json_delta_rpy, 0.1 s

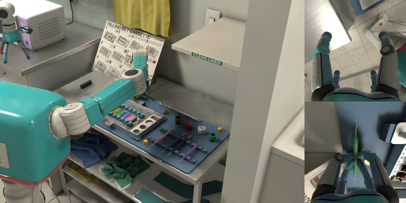R 642 -293 774, 0 0 -100, -45 89 0, 13, tips 0 -12 124, 15 0 124, 0 14 124, -13 0 124. L 410 249 1010, 0 0 -100, 0 -100 0, 126, tips 0 73 123, 73 0 123, 0 -73 123, -73 0 123. Base. Camera -861 -922 1789, 78 29 -55, 35 -94 0

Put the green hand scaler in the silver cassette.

{"right": {"grip": 0.00, "thumb": {"thumb_x": 0.0, "thumb_y": 4.1, "thumb_z": -2.9}, "index": {"index_x": -6.0, "index_y": 0.0, "index_z": -3.9}, "middle": {"middle_x": 0.0, "middle_y": -6.7, "middle_z": -3.5}, "ring": {"ring_x": 5.9, "ring_y": 0.0, "ring_z": -3.8}}}
